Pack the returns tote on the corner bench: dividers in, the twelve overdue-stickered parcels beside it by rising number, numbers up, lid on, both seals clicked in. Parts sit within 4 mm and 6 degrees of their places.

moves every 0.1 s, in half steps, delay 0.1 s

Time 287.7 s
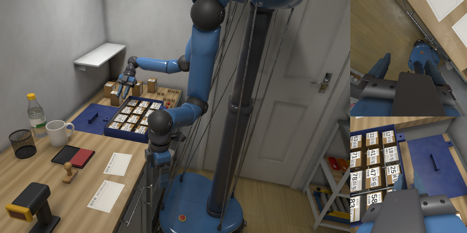C532 R432669563475569432404492527028e524618584 L496660404500600500462500593094e531624472

Re503510500 L500508500e500510500
Re503518500 L500512500e500516500
Re503520500 L500514500e500520500
Re503520500 L500518500e500520500
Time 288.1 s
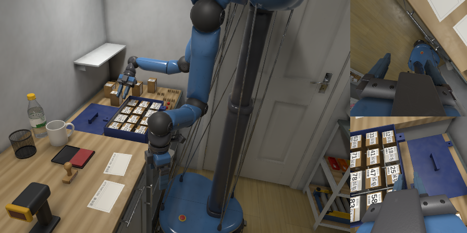C532 R432669563475569432404492527028e524620584 L496662404500600500462500593094e531625472

Re501524499 L500522500e500522500
Re501526499 L500524500e500526500
Re501528499 L500528500e500528500
R500498500e500532500 L500530500e500532500
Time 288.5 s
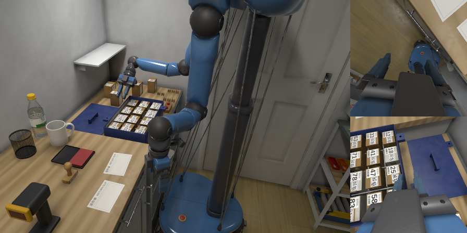C532 R432669563475569432404492527028e525625584 L496667404500600500462500593094e531630472

Re500534500 L500532500e500534500
Re499536501 L500536500e500536500
Re497538500 L500538500e500538500
Re496540501 L501540501e500540500
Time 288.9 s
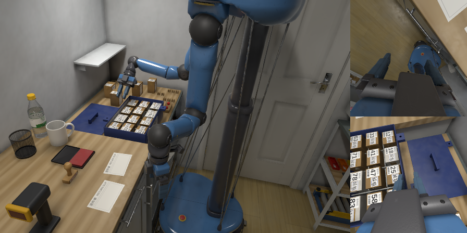C532 R432668563475569432404492527028e525633584 L496674404500600500462500593094e531638472

Re496540501 L501540501e500542500
Re494540502 L501542499e500542500
Re493540501 L501542499e500542500
Re493538501 L500544500e500542500
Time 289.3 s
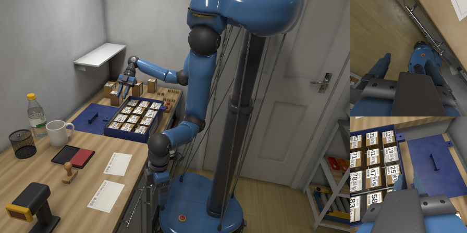C532 R432668563475569432404492527028e524641584 L496683404500600500462500593094e531647472

Re491538502 L500544500e501540501
Re491536502 L500544500e501540501
Re490536504 L500544500e501540501
Re489536502 L500544500e500540500
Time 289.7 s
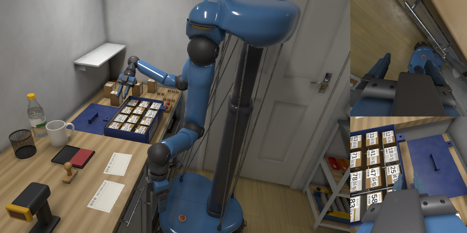C532 R432668563475569432404492527028e521652585 L496694404500600500462500593094e531658472

Re489536502 L500542500e500540500
Re487536503 L500540500e500540500
Re487534503 L500540500e500540500
Re487534503 L500538500e500540500
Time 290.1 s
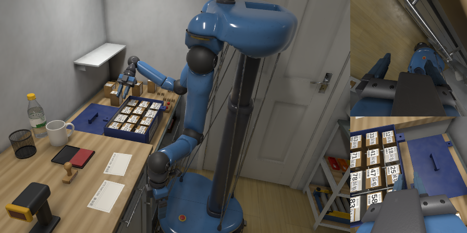C532 R432668563475569432404492527028e519658585 L496703404500600500462500593094e531665472

Re484534503 L500536500e500540500
Re484534503 L500534500e499542499
Re483534505 L500534500e499542499
R500500500e483532505 L500532500e499542499
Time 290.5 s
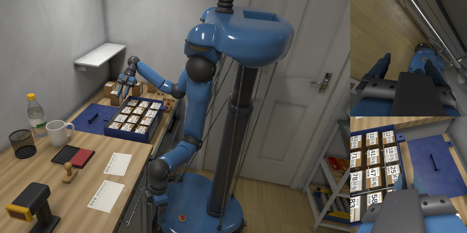C532 R432668563475569432404492527028e516665586 L496711404500600500462500593094e531674472

Re486528505 L500528500e499534499
Re487522503 L500526500e500528500
Re490516504 L500522500e500522500
Re491516502 L500520500e500520500
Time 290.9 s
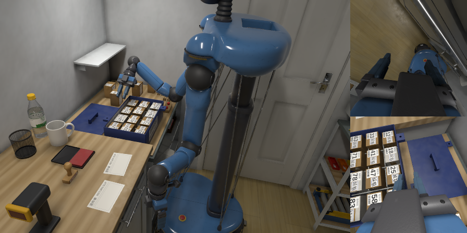C532 R432668563475569432404492527028e513671587 L496718404500600500462500593094e531682472

L500518500e500516500
R500502500 L501514499e500514500
L501510499e500510500
L500506500
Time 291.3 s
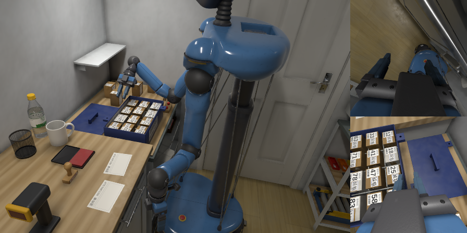C532 R432669563475569432404492527028e511674587 L496722404500600500462500593094e531685472

hold
hold
hold
R481500503496498498500
R459500505493496495500
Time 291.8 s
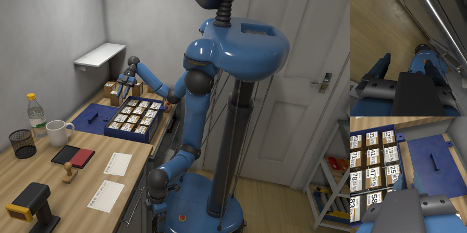C532 R432669563475569432404492527028e511674587 L496722404500600500462500593094e531686472

R440502505499496490500
R429506501509494486500
R425514491526496485500
R426520480543498486500
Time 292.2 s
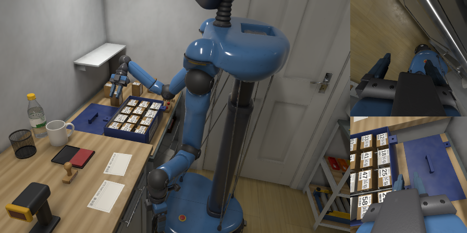C532 R418670563484572432403500523028e495663588 L496722404500600500462500593094e531686472

R432524475552498489500
R438526475554500492500
R443528478547500493500
R447528480537500494500
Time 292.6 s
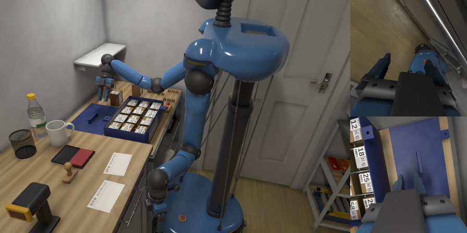C532 R405675559491591459402500522028e484653580 L496722404500600500462500593094e531686472

R454530485527500495500
R464532487517500498500
R477528489508500501500
R488522492
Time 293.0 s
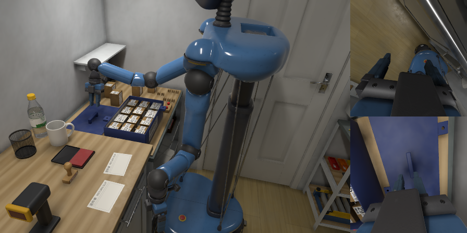C532 R395681555496598478402501521028e476641572 L496722404500600500462500593094e531686472

R493512495
hold
hold
hold
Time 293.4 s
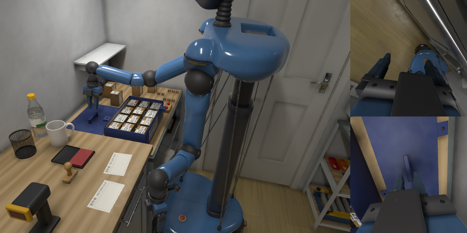C532 R393684554495598480402500521028e475640571 L496722404500600500462500593094e531686472

hold
R500516497
R498534494500502500500
R498544491
R498544491
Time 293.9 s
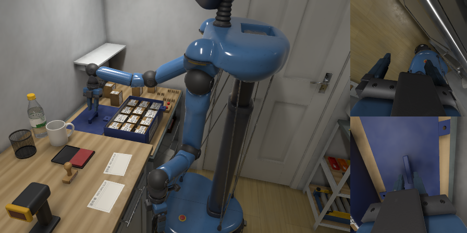C532 R393688553495598480402500522028e475640571 L496722404500600500462500593094e531686472

R498538491
R499530493
R499522496
R500516497500500500472
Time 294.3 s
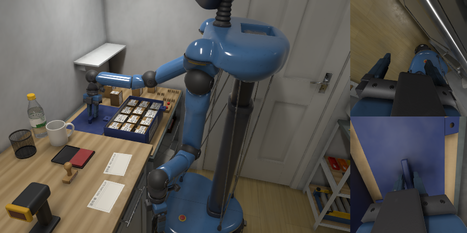C532 R393696551495598480403500522028e475640570 L496722404500600500462500593094e531686472

R500510497
R499506499
hold
hold
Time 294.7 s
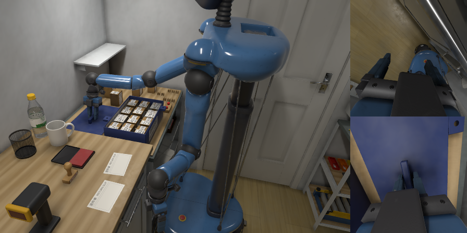C532 R393699551496598480402500522016e475640570 L496722404500600500462500593094e531686472

hold
hold
hold
R500476500
R499450499501500501500
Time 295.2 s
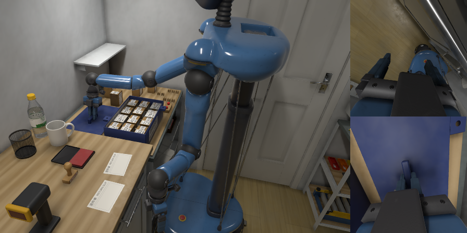C532 R393699551496598480402500522016e475640570 L496722404500600500462500593094e531686472

R496420493504498504500
R498396486507498505500
R500386479508502506500
R506394476508508509500
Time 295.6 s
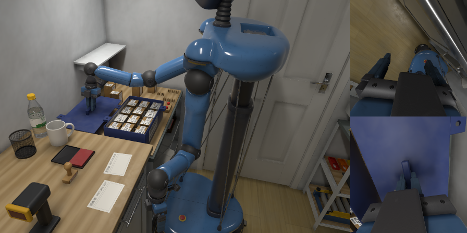C532 R392677548492598484403495522016e474638567 L496722404500600500462500593094e531686472

R517418477505512512500
R527440476502516514500
R533460476499518517500
R537468475496516520500
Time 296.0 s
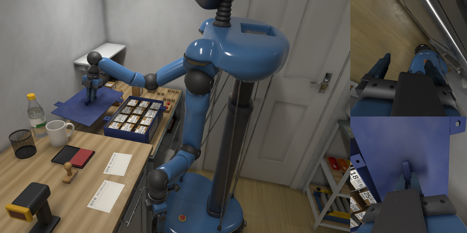C532 R396664543481598488406486532016e477641564 L496722404500600500462500593094e531686472

R541478477496512520500
R541486480496508517500
R533492486498506513500
R525496492498502507500
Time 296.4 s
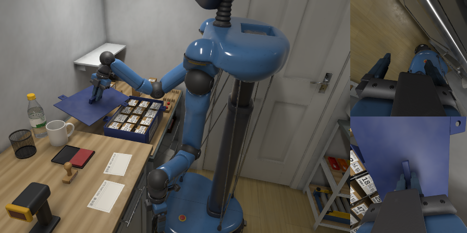C532 R405660539467594488412474540016e485652561 L496722404500600500462500593094e531686472

R513498497498500504500
hold
hold
hold
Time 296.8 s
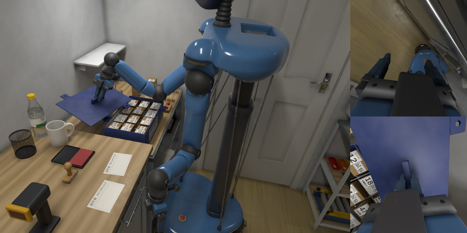C532 R407660538464593487413472541016e488656561 L496722404500600500462500593094e531686472

hold
L501498501
L501494501
Re503496500 L500490500e500492500
Re507492502 L501486499e500484500
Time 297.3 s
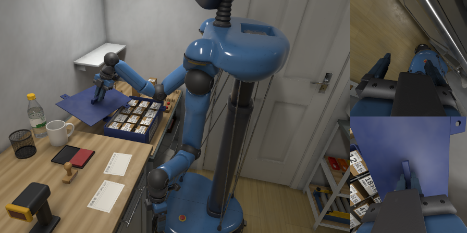C532 R407660538464593487413472541016e488656561 L496722404500600500462500593094e531686472

Re508490501 L501484499e500480500
R503502500e510490502 L500482500e500480500
Re510488502 L500478500e500478500
Re510486502 L500474500e500474500
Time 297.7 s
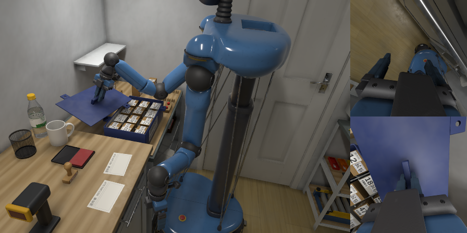C532 R407660538464593487413472541016e490654561 L496718404500600500462500593094e531682472

Re511482503 L500470500e500472500
Re513480502 L500468500e500468500
Re514478504 L503466500e500466500
Re514478504 L503464500e500464500
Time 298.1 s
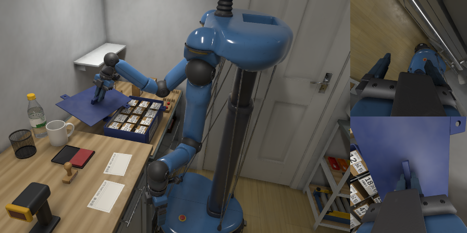C532 R407660538464593487413472541016e492650562 L496711404500600500462500593094e531676472

Re514476504 L500462500e500462500
R500498500e514474504 L500460500e500460500
Re514472504 L500458500e500460500
Re514472504 L500456500e500460500
